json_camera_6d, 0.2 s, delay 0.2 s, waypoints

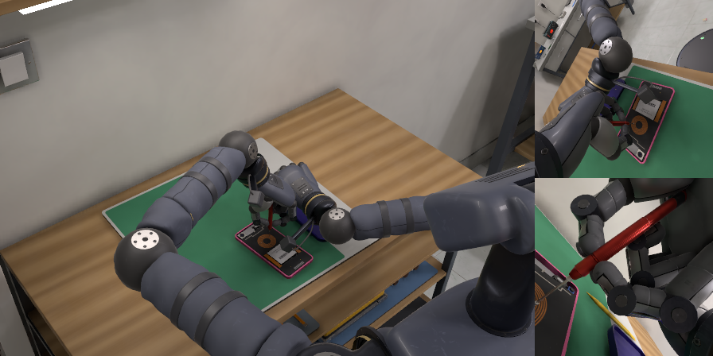R 22 14 1440, -27 -1 96, -50 -85 -15, 0, tips 35 65 102, 21 42 64, 5 40 64, -10 38 59, -22 38 55. L 4 99 1327, -23 72 66, -95 0 -32, 0, tips 18 -36 107, 20 -56 108, 6 -45 63, -11 -43 56, -22 -42 51. Base. Camera 1796, 2 -75 -66
{"right": {"position": [0.022, 0.014, 1.440], "rotation": [-0.820, 0.525, -0.227, -0.504, -0.851, -0.148], "gripper": 0.000, "thumb": [0.035, 0.065, 0.102], "index": [0.021, 0.042, 0.064], "middle": [0.005, 0.040, 0.064], "ring": [-0.010, 0.038, 0.059], "little": [-0.022, 0.038, 0.055]}, "left": {"position": [0.004, 0.099, 1.327], "rotation": [0.227, 0.698, -0.679, -0.948, -0.004, -0.320], "gripper": 0.000, "thumb": [0.018, -0.036, 0.107], "index": [0.020, -0.056, 0.108], "middle": [0.006, -0.045, 0.063], "ring": [-0.011, -0.043, 0.056], "little": [-0.022, -0.042, 0.051]}, "base": [0.000, 0.000, 0.000]}

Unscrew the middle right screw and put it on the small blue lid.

{"right": {"position": [0.022, 0.014, 1.440], "rotation": [-0.815, 0.531, -0.231, -0.509, -0.847, -0.152], "gripper": 0.000, "thumb": [0.034, 0.065, 0.102], "index": [0.021, 0.042, 0.065], "middle": [0.005, 0.040, 0.064], "ring": [-0.010, 0.038, 0.059], "little": [-0.022, 0.037, 0.055]}, "left": {"position": [0.004, 0.100, 1.328], "rotation": [0.279, 0.690, -0.668, -0.933, 0.031, -0.358], "gripper": 0.000, "thumb": [0.018, -0.043, 0.104], "index": [0.020, -0.051, 0.104], "middle": [0.006, -0.045, 0.063], "ring": [-0.010, -0.042, 0.056], "little": [-0.021, -0.042, 0.051]}, "base": [0.000, 0.000, -0.001]}
